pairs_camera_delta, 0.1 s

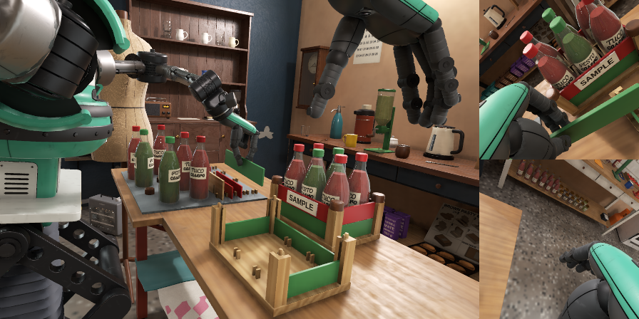R 140 -53 334, -7 98 21, 99 4 11, 96, tips 15 -12 123, 21 106 124, 4 106 125, -13 107 122, -28 104 102. L 10 4 835, -3 97 26, -88 10 -47, 2, tips 15 -38 124, 24 -54 126, 7 -55 125, -10 -43 56, -22 -42 51. Base. Camera 368, 6 -98 -21

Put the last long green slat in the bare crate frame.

R: position x=+0 y=+0 z=+0 rotation rx=+0.1 ry=+0.0 rz=+0.0 thumb thumb_x=+0 thumb_y=+0 thumb_z=+0 index index_x=+0 index_y=+0 index_z=+0 middle middle_x=+0 middle_y=+0 middle_z=+0 ring ring_x=+0 ring_y=+0 ring_z=+0 | L: position x=+2 y=+8 z=-58 rotation rx=+0.3 ry=+0.0 rz=+0.3 grip=-2 thumb thumb_x=+1 thumb_y=-11 thumb_z=-3 index index_x=-2 index_y=+6 index_z=-2 middle middle_x=-1 middle_y=+4 middle_z=-2 ring ring_x=+0 ring_y=+0 ring_z=+0 little little_x=+0 little_y=+0 little_z=+0 | base forward=+0 left=+0 turn_left=+0.0
